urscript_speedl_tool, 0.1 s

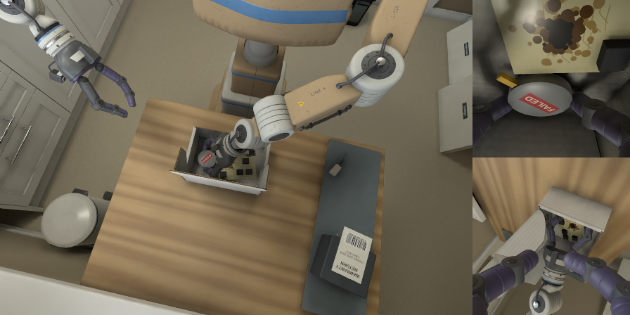R -228 496 263, 57 69 -45, 18 43 88, 22, tips 0 -20 146, 0 19 146. L -58 696 192, -50 86 -4, 8 0 -100, 50, tips 0 24 146, 0 -42 146. Base. Camera 1547, 4 96 28, 100 -5 0

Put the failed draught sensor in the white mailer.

speedl(in_tool([0.000, 0.000, 0.000, 0.00, 0.00, 0.00]), a=5) # right
rq_move(208) # right
set_thumb([0.000, 0.000, 0.000]) # right
set_index([0.000, 0.000, 0.000]) # right
speedl(in_tool([0.000, 0.000, 0.000, 0.00, 0.00, 0.00]), a=5) # left
rq_move(151) # left
set_thumb([0.000, 0.034, 0.005]) # left
set_index([0.000, -0.046, 0.000]) # left
set_base([0.000, 0.000, 0.00])
